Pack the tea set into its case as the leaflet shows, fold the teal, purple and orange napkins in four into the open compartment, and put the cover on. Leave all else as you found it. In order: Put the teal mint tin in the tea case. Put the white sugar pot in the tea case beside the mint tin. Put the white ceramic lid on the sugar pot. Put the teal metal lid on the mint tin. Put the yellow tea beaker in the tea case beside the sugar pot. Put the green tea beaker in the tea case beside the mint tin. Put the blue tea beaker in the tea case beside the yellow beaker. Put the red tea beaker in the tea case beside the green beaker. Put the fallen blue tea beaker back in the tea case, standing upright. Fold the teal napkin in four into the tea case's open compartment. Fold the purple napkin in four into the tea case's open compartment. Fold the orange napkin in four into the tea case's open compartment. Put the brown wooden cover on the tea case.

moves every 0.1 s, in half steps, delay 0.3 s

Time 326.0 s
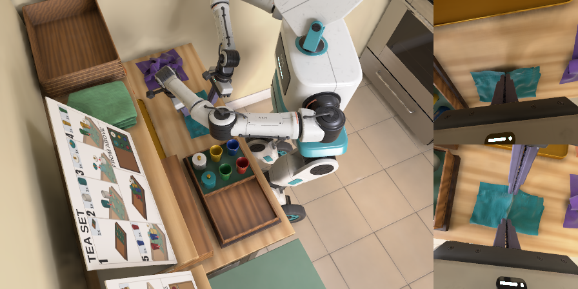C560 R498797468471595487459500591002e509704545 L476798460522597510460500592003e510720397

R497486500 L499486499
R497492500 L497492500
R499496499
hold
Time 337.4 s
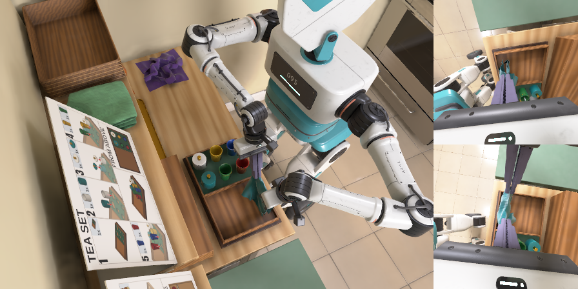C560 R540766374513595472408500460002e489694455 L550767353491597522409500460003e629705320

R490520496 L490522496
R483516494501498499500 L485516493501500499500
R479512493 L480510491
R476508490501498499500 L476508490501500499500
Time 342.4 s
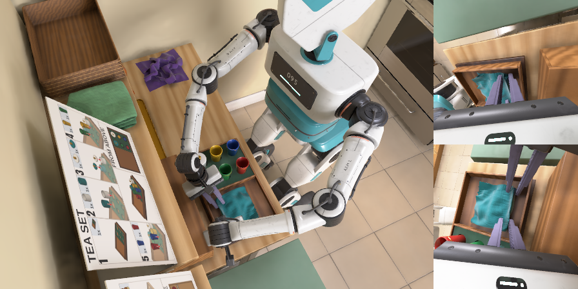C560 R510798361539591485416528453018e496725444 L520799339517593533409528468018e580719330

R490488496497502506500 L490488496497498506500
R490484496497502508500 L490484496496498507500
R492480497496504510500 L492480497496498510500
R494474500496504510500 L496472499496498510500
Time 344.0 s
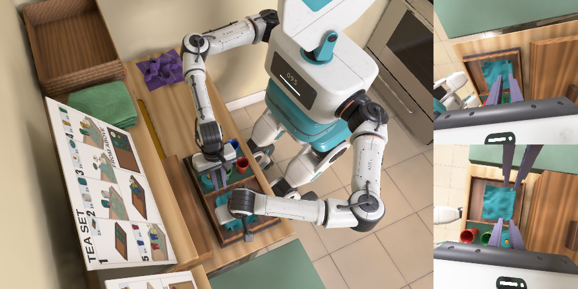C560 R510774368513597479408504461018e487701456 L521774342497599517408504462018e597704323

R504488507503500503500 L506488503
R503494503 L501496501500500500500
hold
R500500500
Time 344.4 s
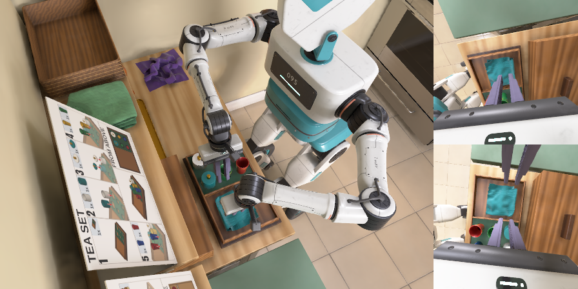C560 R512767372508598480407500463018e487696458 L523767344495599513407500462018e601700323

L500500500
B500500499
B500500495
B500500486
B500500476
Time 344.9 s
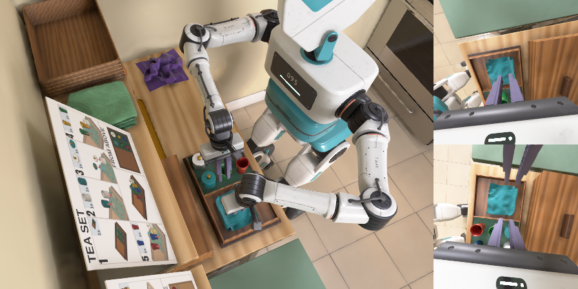C560 R512766373507598481407500462018e487695458 L523766345495599513407500462018e601699323

L499500501 B500500466
R499500501 B500500457
L499500501 B500500449
B500500441
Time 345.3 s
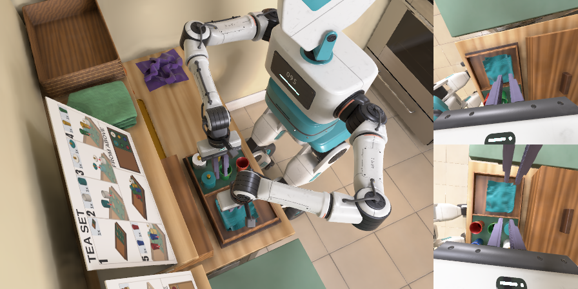C560 R509766376507598481406500466018e488695462 L519766348495599513406500466018e596699323

B500500435
R499500501500502500500 B500500429
L499500501 B500500425
B500500422
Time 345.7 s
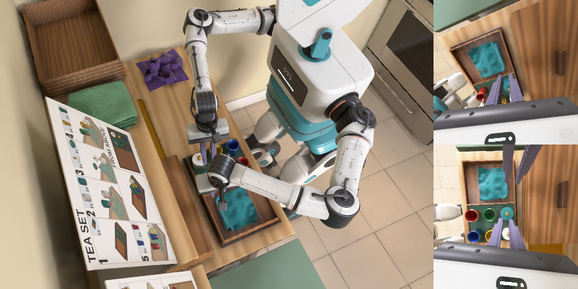C560 R498766390504598480402500481018e490695478 L504766361498599514402500481018e576699324

B500500420
B500500420
B500500420
B500500422
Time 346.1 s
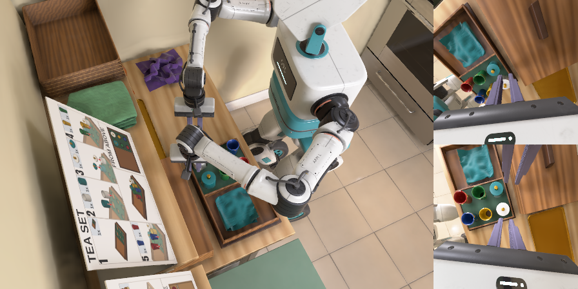C560 R486766414499598479400500504018e498695502 L485766384501599514400500503018e547699332

B500500426
B500500431
B500500436
B500500443
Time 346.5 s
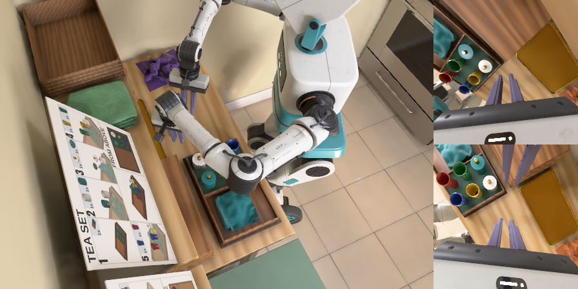C560 R480766441494598480404500528018e513695524 L471766413504599513404500527018e519699348

L501500499 B500500451
R501500499 B500500459
B500500468
L499500499 B500500478
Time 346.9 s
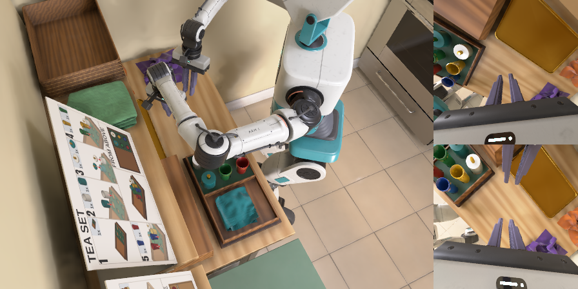C560 R479766464490598482411500546018e528695539 L466766438507599512411500545018e500699365

R499500499 B500500488
R499500496500498500500 L500500497
hold
R500500500
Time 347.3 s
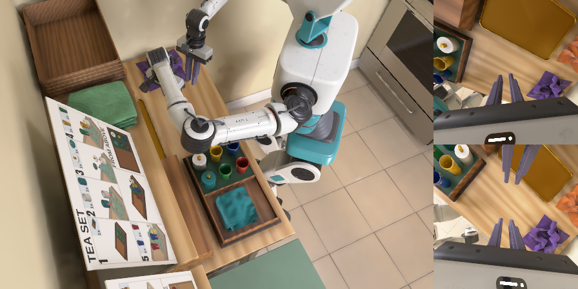C560 R481766476488598483417500555018e537695545 L465766451508599511416500554018e491699375

hold
hold
hold
R500500503500502500500 L499500501500498500500
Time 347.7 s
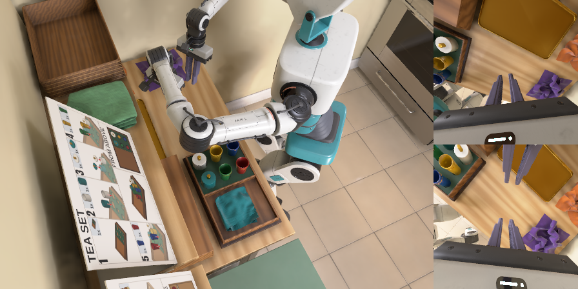C560 R481766476489598483416500555018e537695545 L465766451508599511416500555018e491700375

R500502506501506499503 L497502506500498500503
R498504510501512496500 L494504511500494500500
R498506516501518496504 L490506515501492499504
R498508521501526496500 L486506520503488500500
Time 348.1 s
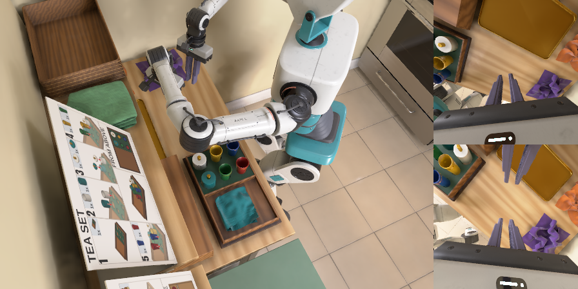C560 R481766477488598483417500556018e537695546 L465766452508599512416500554018e491700375

R498508527503530494504 L486508525503486500500
R498508530504532493500 L484508527503484500500
R498510530504534493500 L483510528501484499500
R498510530504534493500 L483510528501484499500
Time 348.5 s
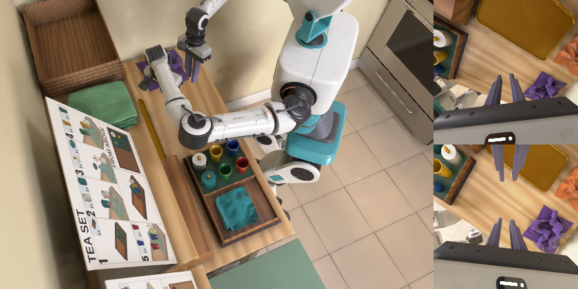C560 R481768481489598486427502568022e538695546 L462768455507599513412500548022e490700378

R498510530503534492503e501492499 L483510528503484500503
R500510528503534492500 L481508527503484500500
R498508527504534493500 L483508528503486500505
R497508528504534493500 L483510528503484500500
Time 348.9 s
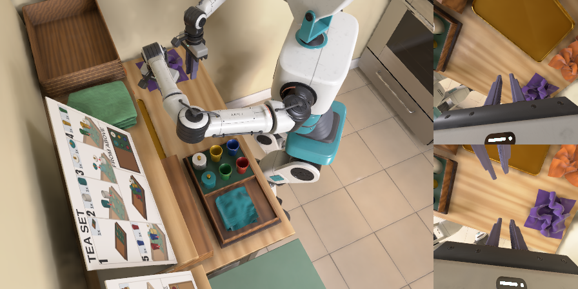C560 R481770487492599491447503584026e538695547 L459770461506599515407500537022e488701383

R500508528504534493500 L483510528503484500500
R500510528504534493500 L481508527503484500500
R500510528501534493503 L483508528503484500500
R500510528501534493500 L483510528501484501500
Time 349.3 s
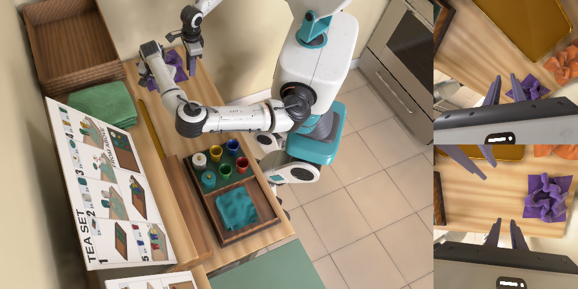C560 R480772493496600496470503595025e538694546 L455772467505598518403500526027e487702388

R500510528504534493504 L483510528501484501503
R497512525503534492500e497502494 L483512525503484500500
R496516521500534492500e497502494 L483514525503486500500
R491518517499532493500e497510497 L486518525503486500500
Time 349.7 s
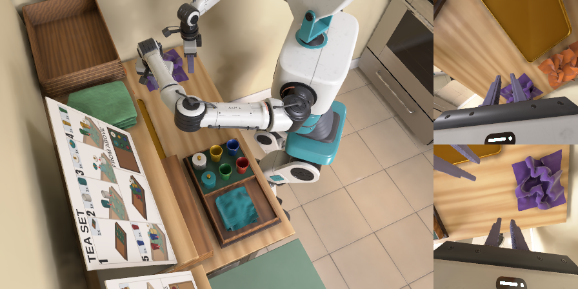C560 R480774500500600498496502600025e538695547 L451774474503598519401500514027e486703394

R491520514497532494500 L486520525503484500500
R491520511497534494500 L487522524503484500500
R489522511496534493500 L487522524501484501500
R489524508494534494503 L487522524501484501500
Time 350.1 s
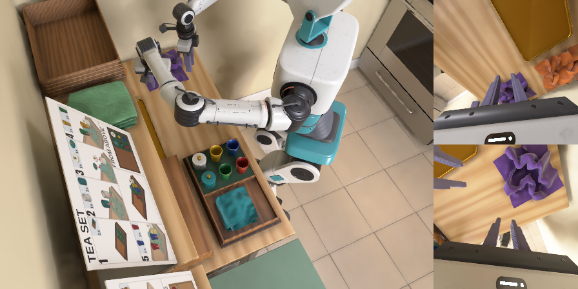C560 R479777504506600497522502598029e537696546 L448777479501598522400500502030e485705399

R489522508494534494500 L486522522503484500503
R489522511496534493500 L487522524504484501500
R487522510496534493500 L487522524503484503500
R489524508494534494500 L487522524501484501500
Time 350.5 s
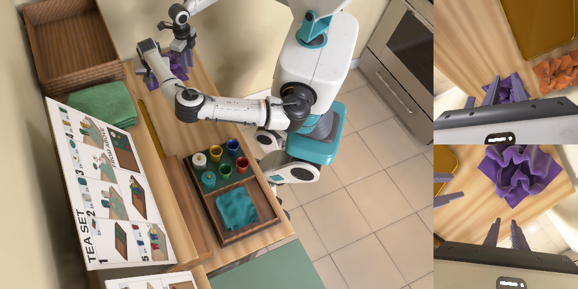C560 R477782506509599492546503589029e536701546 L445782484498597523400500490030e485707404

R487522510494532494500 L487522524503484500500
R487522510494532494500e493516493 L487522524503484500500
R487522507496534493500 L487524521501484501500
R487522510497534494500 L487522521501484501500
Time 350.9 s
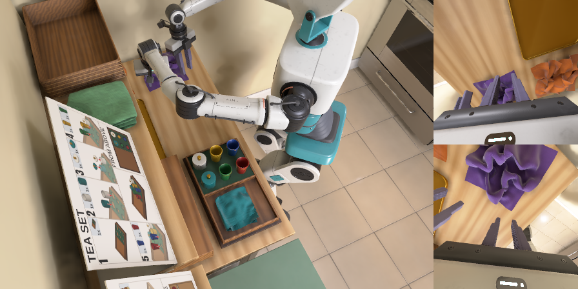C560 R474787508512598485568503574032e535706545 L442787490494597524402500478033e485710409

R487522510496532496500 L487520521504484501500
R489518508496528496500 L488518520503488500500
R491514506496522496500 L493516515501490501500
R494510503497514497500 L494510511501492501500
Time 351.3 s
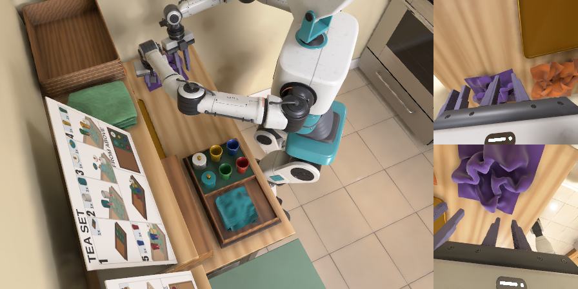C560 R471792510512597479584501554032e534710544 L439792495491596525406500466033e486713415

R497506503499508499500 L496504507
R499502501500504500500 L497502503
hold
hold
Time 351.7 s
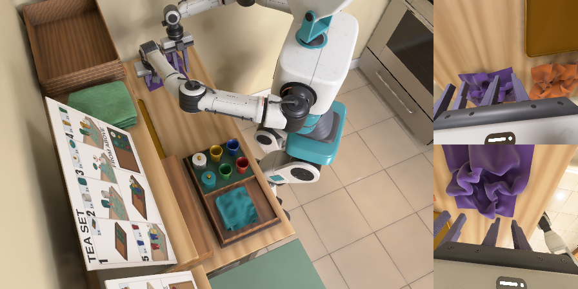C560 R470795511511596475591500541032e534714544 L437795497489596525408500460033e486716419

hold
R499504501 L500502500500498500500
R497508500 L500506503500496500500
R499514499 L500514506500494500500
R499520501 L499522504500492500500
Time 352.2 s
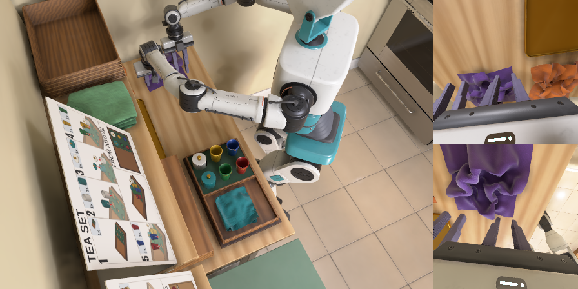C560 R470795512511596475591500540032e534714544 L437795498489596525408500460033e487716420

R497526503 L497526506500490500500
R496526501 L499526507500488500500
R497526500 L500526508500488500500
R497522500 L497524506500490500500
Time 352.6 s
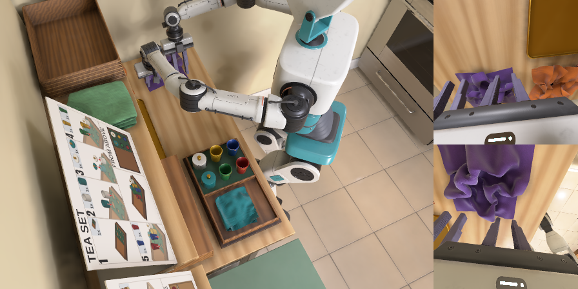C560 R469798512511596475591500540032e534716543 L437798498488596525410500456033e487717421

R497516500 L499516504500494500500
R499510501 L500508503500496500500
L499504501
R499502501
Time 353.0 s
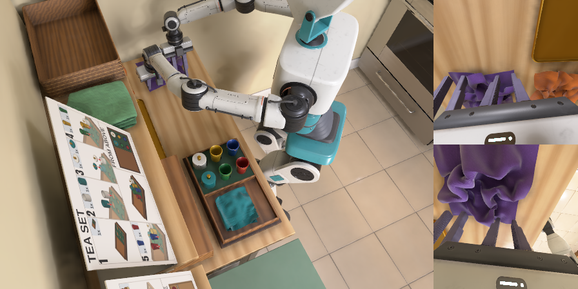C560 R469803512511596475591500541032e533720540 L437803500486596524414500449033e488720424

hold
hold
hold
R500502500 L500502500
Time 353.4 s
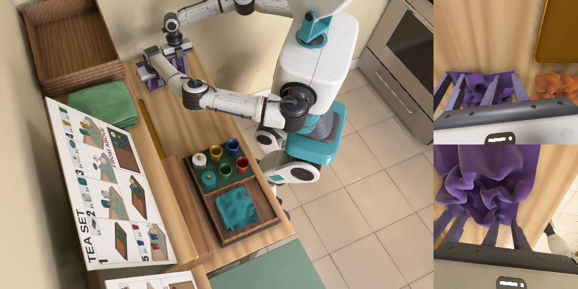C560 R468805512511596475591500540032e533721540 L437805500486596523415500447033e488721425

R500506500 L500504500
R500508500 L500506500
R501510499 L500508500
R501512499
L500508500500500500500
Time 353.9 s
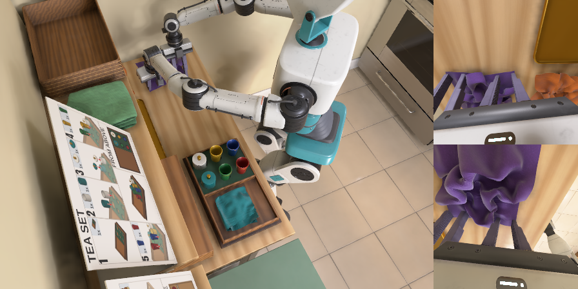C560 R468805512511596475591500540033e533722539 L437805500486596523415500447033e488721425

hold
hold
R500510500
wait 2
R501510499500500500497 L500510500500500500497
R501510499500500500496
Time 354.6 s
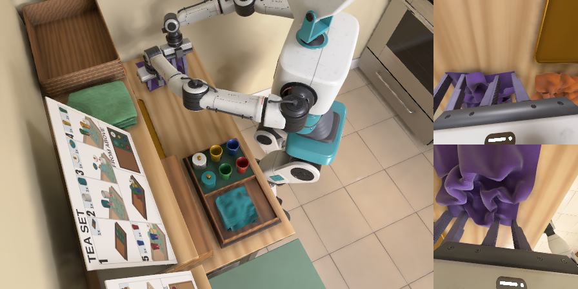C560 R468805512511596475591500540033e533722539 L437805500485596524415500447033e488722425

R500510500500500500508 L500508500
hold
hold
hold
R503512500500500500497 L499508499499500499497
